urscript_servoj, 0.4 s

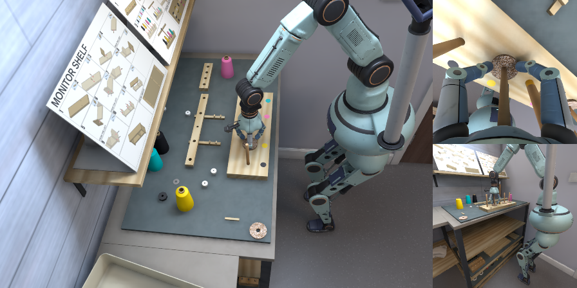R joints -23 24 111 -4 38 116, 406 180 932, 0 1 -100, 0 -100 -1, 45, tips 0 -32 146, 26 15 146, -26 14 146. Torso joints 283. Base. Camera 400 1064 2053, 9 -61 -79, -100 -6 -8
servoj([-0.4025, 0.4141, 1.9456, -0.0716, 0.6655, 2.0239])
rq_move(174)
set_thumb([0.000, -0.032, 0.146])
set_index([0.026, 0.015, 0.146])
set_middle([-0.026, 0.014, 0.146])
set_torso([0.283])
set_base([0.000, 0.000, 0.0000])

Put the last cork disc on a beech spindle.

servoj([-0.4056, 0.3262, 1.9159, -0.0633, 0.7816, 2.0155])
rq_move(129)
set_thumb([0.000, -0.044, 0.146])
set_index([0.038, 0.022, 0.146])
set_middle([-0.037, 0.022, 0.147])
set_base([0.000, 0.000, 0.0001])
